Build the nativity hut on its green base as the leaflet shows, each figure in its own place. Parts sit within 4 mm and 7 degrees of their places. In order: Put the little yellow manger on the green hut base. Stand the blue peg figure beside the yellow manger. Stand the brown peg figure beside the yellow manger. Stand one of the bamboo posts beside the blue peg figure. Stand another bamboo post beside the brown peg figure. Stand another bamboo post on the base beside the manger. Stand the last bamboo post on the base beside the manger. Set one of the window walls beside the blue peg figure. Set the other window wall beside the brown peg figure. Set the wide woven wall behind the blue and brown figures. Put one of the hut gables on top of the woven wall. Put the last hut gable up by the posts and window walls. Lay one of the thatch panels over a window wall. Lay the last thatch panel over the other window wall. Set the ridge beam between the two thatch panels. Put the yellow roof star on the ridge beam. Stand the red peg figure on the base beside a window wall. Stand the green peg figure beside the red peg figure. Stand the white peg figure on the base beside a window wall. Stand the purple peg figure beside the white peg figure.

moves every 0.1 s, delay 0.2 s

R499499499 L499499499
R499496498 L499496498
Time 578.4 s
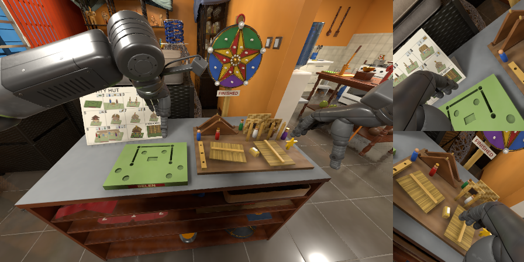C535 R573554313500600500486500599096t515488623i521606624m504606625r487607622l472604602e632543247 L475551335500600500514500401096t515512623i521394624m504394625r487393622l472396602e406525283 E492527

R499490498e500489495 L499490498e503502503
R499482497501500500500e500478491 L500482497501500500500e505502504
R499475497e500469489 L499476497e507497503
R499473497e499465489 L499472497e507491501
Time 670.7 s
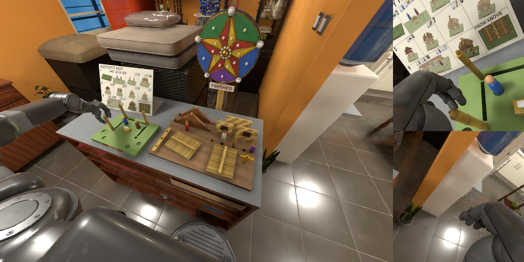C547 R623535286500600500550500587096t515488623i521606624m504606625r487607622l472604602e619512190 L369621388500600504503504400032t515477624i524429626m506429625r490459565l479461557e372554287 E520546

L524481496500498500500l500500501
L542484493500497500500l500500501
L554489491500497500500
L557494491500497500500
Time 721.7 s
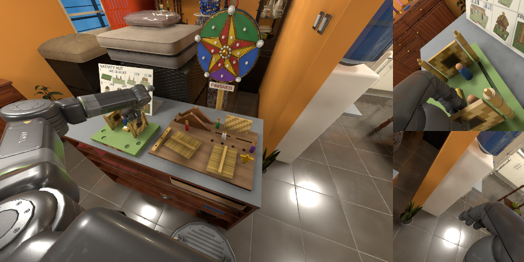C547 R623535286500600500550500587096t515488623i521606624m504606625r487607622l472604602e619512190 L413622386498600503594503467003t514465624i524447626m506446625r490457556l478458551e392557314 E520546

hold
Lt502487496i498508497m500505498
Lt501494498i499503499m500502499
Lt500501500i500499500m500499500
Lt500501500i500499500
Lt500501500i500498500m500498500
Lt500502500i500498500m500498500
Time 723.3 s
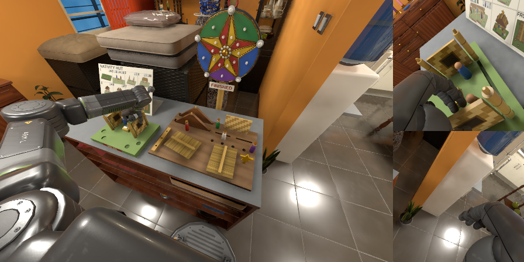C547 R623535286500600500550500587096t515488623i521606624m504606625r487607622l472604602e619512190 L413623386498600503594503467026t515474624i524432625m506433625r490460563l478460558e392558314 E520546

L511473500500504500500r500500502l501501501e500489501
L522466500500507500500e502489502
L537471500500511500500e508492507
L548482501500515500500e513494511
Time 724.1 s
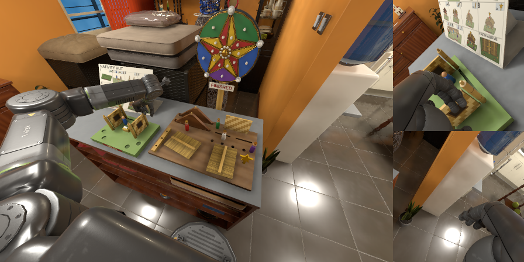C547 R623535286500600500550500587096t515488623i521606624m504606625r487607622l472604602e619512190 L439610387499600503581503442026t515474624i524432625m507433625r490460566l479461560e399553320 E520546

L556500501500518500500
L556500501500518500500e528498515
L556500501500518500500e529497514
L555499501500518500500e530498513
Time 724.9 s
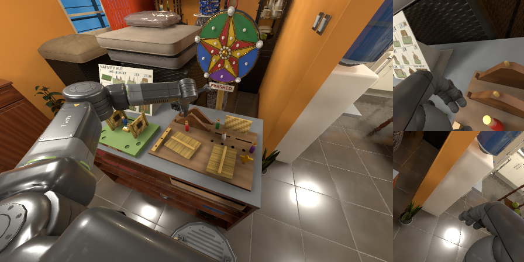C547 R623536286500600500550500587096t515488623i521606624m504606625r487607622l472604602e619512190 L485611387499600503542503409026t515474624i524432625m507433625r490460566l479461560e423554331 E520546

L555499501501518500500e536501507
L554500501500518500500e536501505
L554500500500518500500e536502503
L555499500501518499500e538502502
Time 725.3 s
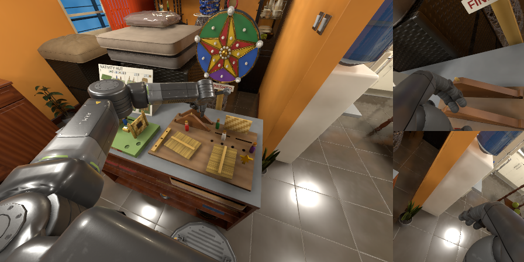C547 R623536286500600500550500587096t515488623i521606624m504606625r487607622l472604602e618512190 L508611388499600503517503402026t515474624i524432625m507433625r490460566l479461560e438554334 E520546

L554499500501518499500e538502500
L554500500500518500500e539503497
L554499501500518500500e542503495
L554500500501518500500e544505493
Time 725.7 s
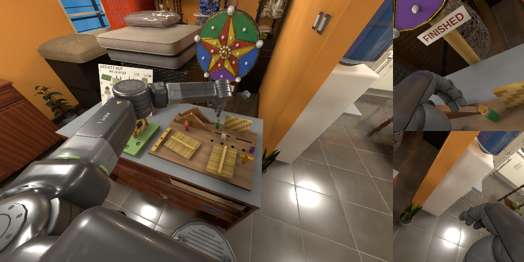C547 R623536286500600500550500587096t515488623i521606624m504606625r487607622l472604602e618512190 L531611388500600503491503400026t515474624i524432625m507433625r490460566l479461560e454555334 E520546

L552503500501517499500e543507490
L548507500501516499500e543509487
L531512500501511499500
L513516500
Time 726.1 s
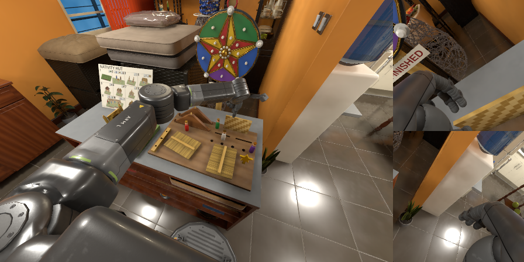C547 R623536286500600500550500587096t515488623i521606624m504606625r487607622l472604602e618512190 L552613388500600504467504406026t515474624i524432625m507433625r490460566l479461560e472557330 E520546

L500513501
hold
hold
hold
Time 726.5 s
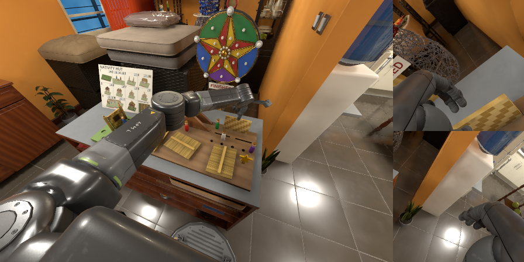C547 R623536286500600500550500587096t515488623i521606624m504606625r487607622l472604602e618512190 L556618389501600504463504407026t515474624i524432625m507433625r490460566l479461560e475561328 E520546

hold
hold
hold
L497498499
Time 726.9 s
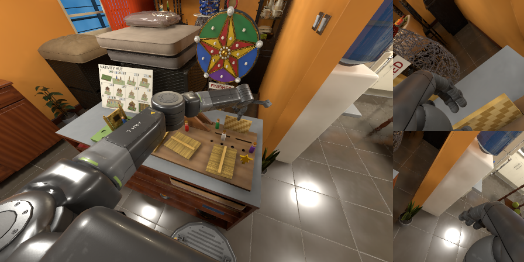C547 R623536286500600500550500587096t515488623i521606624m504606625r487607622l472604602e618512190 L556618389501600504463505407026t515474624i524432625m507433625r490460566l479461560e475561328 E520546

hold
hold
L498499499
hold
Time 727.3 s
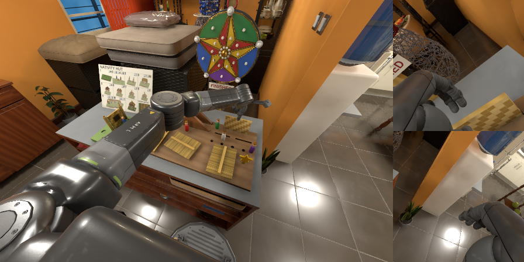C547 R623536286500600500550500587096t515488623i521606624m504606625r487607622l472604602e618512190 L556617388501600504463505407026t515474624i524432625m507433625r490460566l479461560e475560329 E520546

hold
L500507499
L500514499
L500518499
L499516499500500500500
L499511499
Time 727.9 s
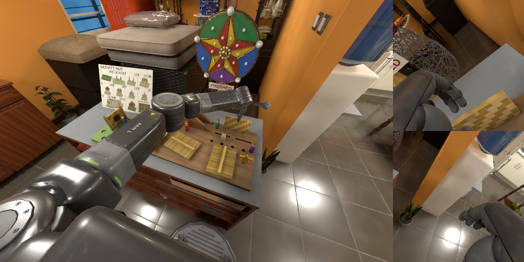C547 R623536286500600500550500587096t515488623i521606624m504606625r487607622l472604602e618512190 L556621388501600504463504407026t515474624i524432625m507433625r490460566l479461560e476563328 E520546

hold
hold
hold
Lt500495500i500504500m500505500
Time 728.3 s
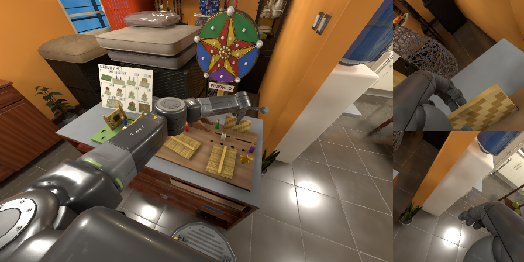C547 R623536286500600500550500587096t515488623i521606624m504606625r487607622l472604602e618512190 L556625388501600504463504407026t515474624i524432625m507433625r490460566l479461560e476565327 E520546

hold
Lt500495500i500504500m500505500
Lt500496500i500504500m500505500
Lt500496500i500504500m500505500
Lt500496500i500504500m500505500
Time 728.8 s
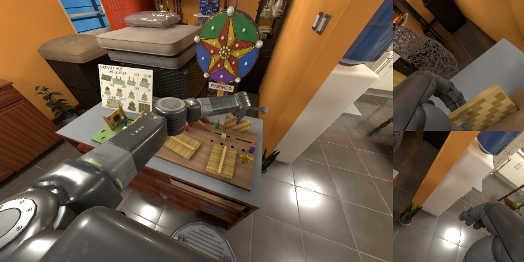C547 R623536286500600500550500587096t515488623i521606624m504606625r487607622l472604602e618512190 L556625388501600504463504407015t515468624i524437625m507439625r490460566l479461560e476565327 E520546

Lt500496500i500504500m500506500
Lt500495500i500505500m500506500
Lt499500500i500505500m500501500
L499499499t500500499i500505500
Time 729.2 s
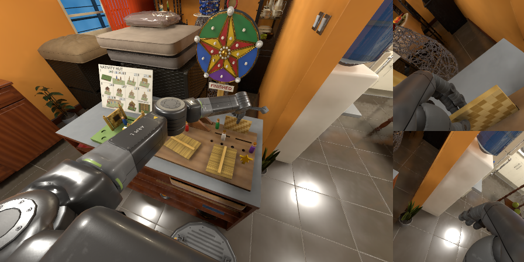C547 R623536286500600500550500587096t515488623i521606624m504606625r487607622l472604602e618512190 L556625388501600504463504407006t515465625i524443625m507445626r490460566l479461560e476565327 E520546

Lt500500499
Lt501490498i499502499m499506498r500500499
Lt501484496i499504498m499508497r500500497l500500497
Lt502480494i498506497m499509496l501500497
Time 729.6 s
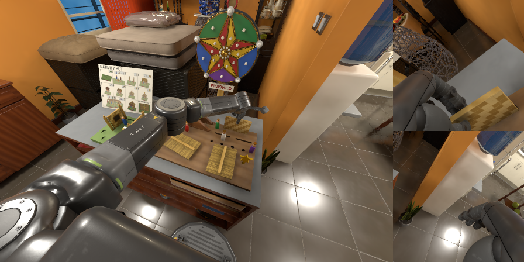C547 R623536286500600500550500587096t515488623i521606624m504606625r487607622l472604602e618512190 L556625388501600504463504407005t515466625i524446626m507445626r490460566l479461560e476565327 E520546

L499495499t502482494i498507497r500500497
L499488499m499510495r500500497l501499498
L498478500l500500498
L497468500r500500497l500500498e497481505
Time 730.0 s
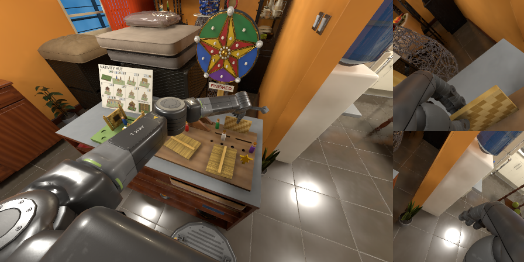C547 R623536286500600500550500587096t515488623i521606624m504606625r487607622l472604602e618512190 L556624388501600504463504407003t515463625i523445625m506445626r490460562l479461556e476564328 E520546

L492458501r500500497l500500498
L483451502
L471452503t501483494r500499498l500499498
L461460504
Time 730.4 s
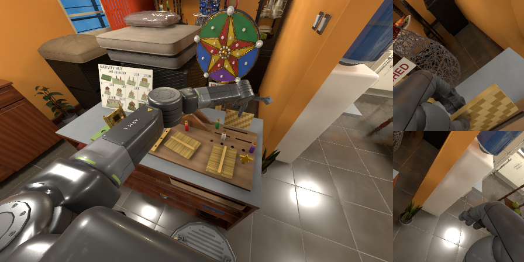C547 R623536286500600500550500587096t515488623i521606624m504606625r487607622l472604602e618512190 L553608389501600504463505407003t515463625i523445625m506446626r490460559l479460554e471555330 E520546

L452471505e454482509
L446480506499500500500r500499499l500499499
L444486506
L444490506
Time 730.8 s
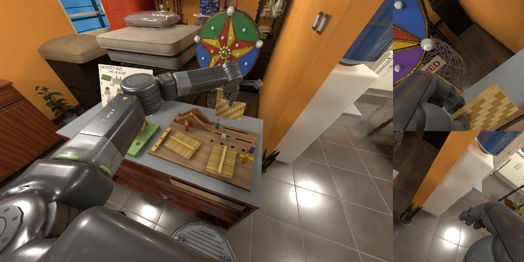C547 R623536286500600500550500587096t515488623i521606624m504606625r487607622l472604602e618512190 L535596391501600504463504407003t515463625i523445625m506446626r490459558l478459552e452549334 E520546

L444491506r500499499l500499499
L443492506
L443491506e455497492
L443491506r499499499e456494489
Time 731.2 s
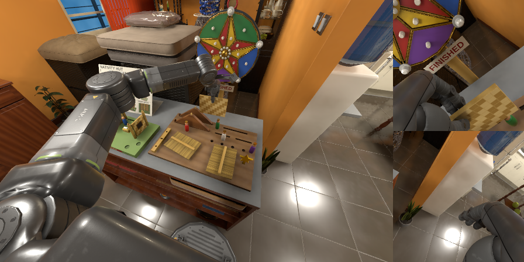C547 R623536286500600500550500587096t515488623i521606624m504606625r487607622l472604602e618512190 L513592394501600504463504407003t515463625i523445625m506446626r490458556l478458551e432549333 E520546

L443491506499500500500
L443491506
L443491506
L444492506
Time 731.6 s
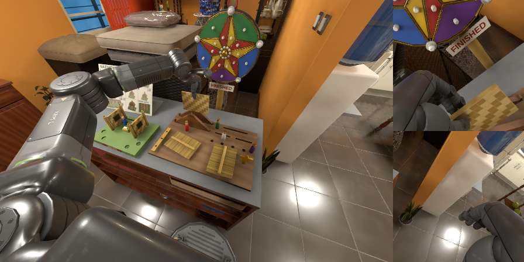C547 R623536286500600500550500587096t515488623i521606624m504606625r487607622l472604602e619512190 L490589396501600503463503407003t515463625i523445625m506446626r490457556l478458551e414547328 E520546

L444492506
L444491506e470497482
L444491506
L444491506
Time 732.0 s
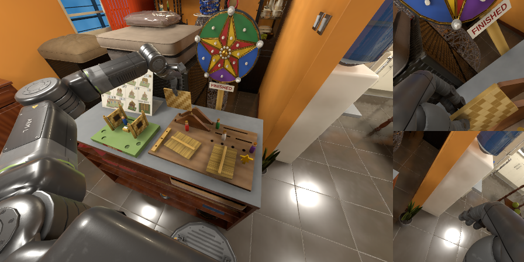C547 R623535286500600500550500587096t515488623i521606624m504606625r487607622l472604602e619512190 L467586399501600503463503407003t515463625i523445625m506446626r490457556l478458551e401547320 E520546

L444491506499500501500
L443492507
L444491507t500484494
L445492506
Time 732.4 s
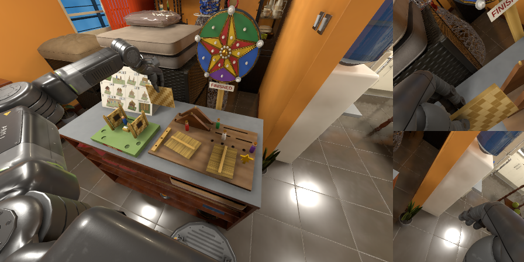C547 R623535286500600500550500587096t515488623i521606624m504606625r487607622l472604602e619512190 L444582402501600502463502407003t515463625i523445625m506446626r490457556l478458551e392547314 E520546

L445491506e488498489
L445492506e492497492
L445492506e495498495
L446494506e499499498
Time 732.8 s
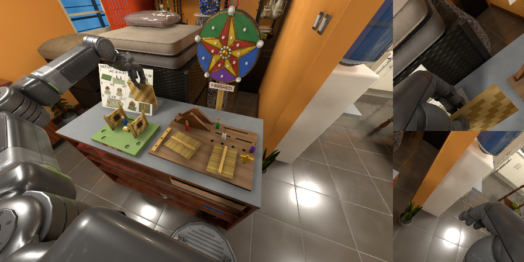C547 R623535286500600500550500587096t515488623i521606624m504606625r487607622l472604602e619512190 L421579404501600502463502407003t515463625i523445625m506446626r490457556l478458551e387548309 E520546

L453502505500500500500e499500499
L463517504
L477526503
L490525501
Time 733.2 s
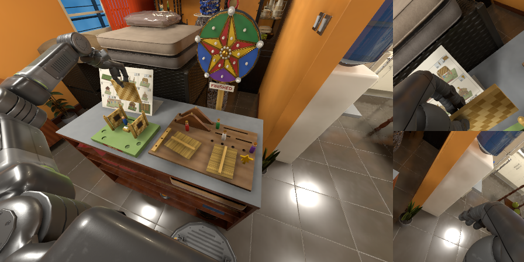C547 R623536286500600500550500587096t515488623i521606624m504606625r487607622l472604602e619512190 L401581407501600502463502407003t515463625i523445625m506446626r490457556l478458551e387548308 E520546

L499516500
hold
L501500499
hold
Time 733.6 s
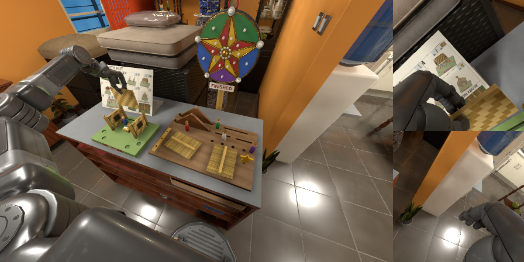C547 R623536286500600500550500587096t515488623i521606624m504606625r487607622l472604602e619512190 L399589407501600502463502407003t515463625i523445625m506446626r490457556l478458551e386551308 E520546

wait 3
L502499500
L503499500
hold
hold
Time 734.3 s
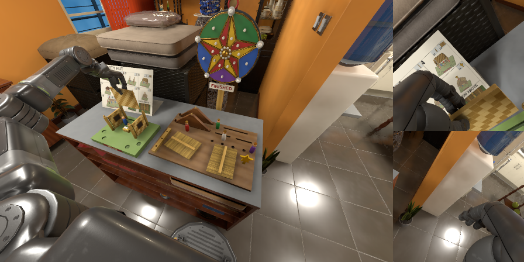C547 R623536286500600500550500587096t515488623i521606624m504606625r487607622l472604602e619512190 L399589407501600502463502407003t515463625i523445625m506446626r490457556l478458551e386551308 E520546

L501498500
hold
L501499500
L502500501500502500500
L504503502501504501500
L504515501
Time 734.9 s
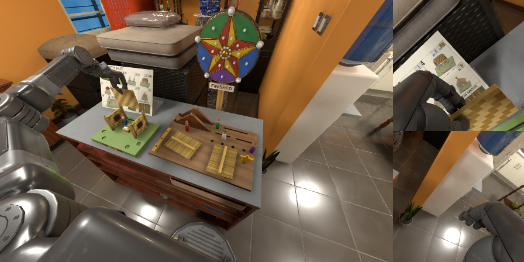C547 R623536286500600500550500587096t515488623i521606624m504606625r487607622l472604602e619512190 L399589407501600502463502407003t515463625i523445625m506446626r490457556l478458551e386551308 E520546

L502529500
L500539500
L500540500
L501540499t499485495m500511494
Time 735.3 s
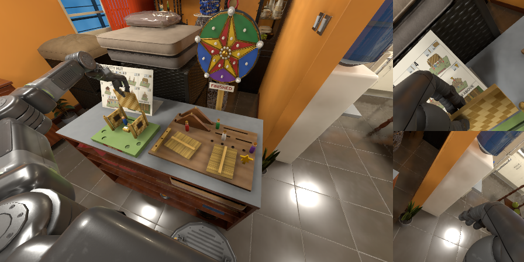C547 R623536286500600500550500587096t515488623i521606624m504606625r487607622l472604602e619512190 L400597408500600503460502408003t515463625i523445625m506446626r490457556l478458551e386554308 E520546

L501538499
L501530500e503507503
L500520500
L500508500
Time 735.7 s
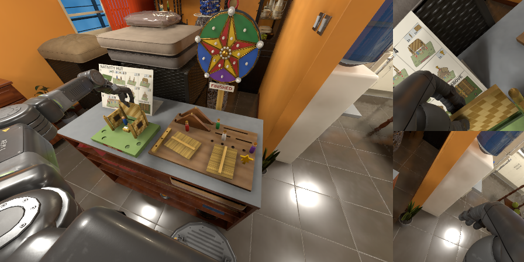C547 R623536286500600500550500587096t515488623i521606624m504606625r487607622l472604602e619512190 L400614407500600502460502408003t515464625i523445625m508446626r490457556l478458551e387559308 E520546

hold
L501499499
hold
hold
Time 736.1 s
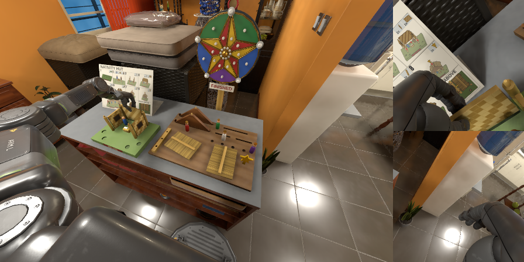C547 R623536286500600500550500587096t515488623i521606624m504606625r487607622l472604602e619512190 L400618408500600503460502408003t515464625i523446625m508446626r490457556l478458551e387559309 E520546

L500499500499500500500t500484495
L499499501497499499500
L499499501497498499500
L500500501
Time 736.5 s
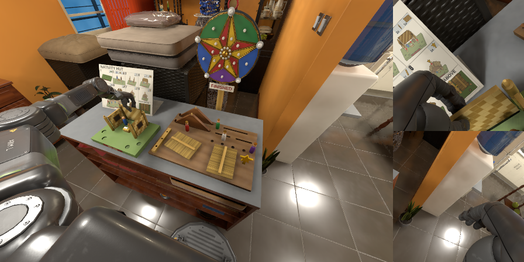C547 R623536286500600500550500587096t515488623i521606624m504606625r487607622l472604602e619512190 L400619407500600502460502408003t515464625i523446625m508446626r490457556l478458551e388560310 E520546

L500501500
L500501500
L500501499
L500502499
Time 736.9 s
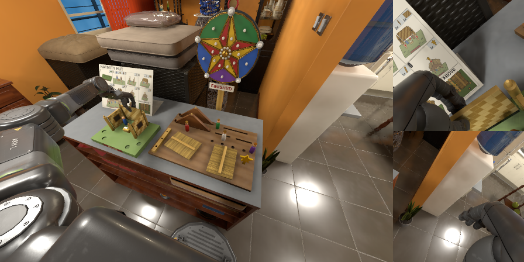C547 R623536286500600500550500587096t515488623i521606624m504606625r487607622l472604602e619512190 L400619408501600499462500408003t515464625i523446625m508446626r490457556l478458551e389560310 E520546

L500502500
L499501501
Lt501483494i499506498
L500499499500500501500
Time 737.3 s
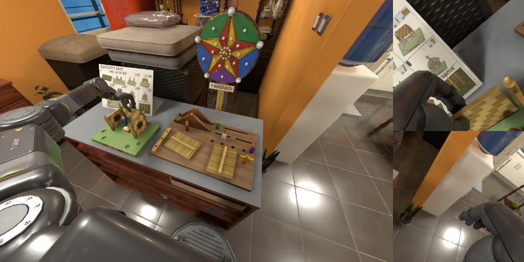C547 R623536286500600500550500587096t515488623i521606624m504606625r487607622l472604602e619512190 L399620408501600500462500408003t515464625i523446625m508446626r490457556l478458551e389560311 E520546

L502500499
L503502498501500502500
L504504498501500502500
L502504499
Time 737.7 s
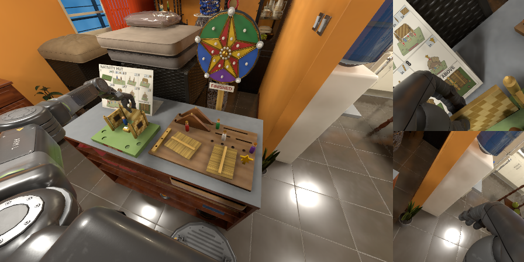C547 R623536286500600500550500587096t515488623i521606624m504606625r487607622l472604602e619512190 L399621408500600500462500408003t515464625i523445625m508446626r490457556l478458551e389560310 E520546

L501504500
L501505500
L501504500
L500503500
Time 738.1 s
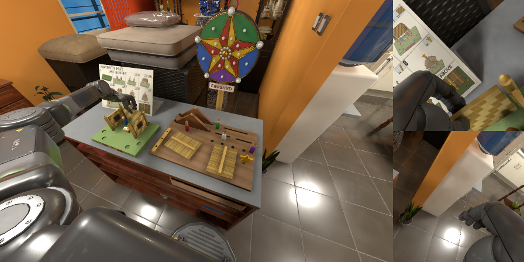C547 R623536286500600500550500587096t515488623i521606624m504606625r487607622l472604602e619512190 L400623408499600500462500408003t515464625i523445625m508446626r490457556l478458551e389561310 E520546

hold
L500500499
hold
hold
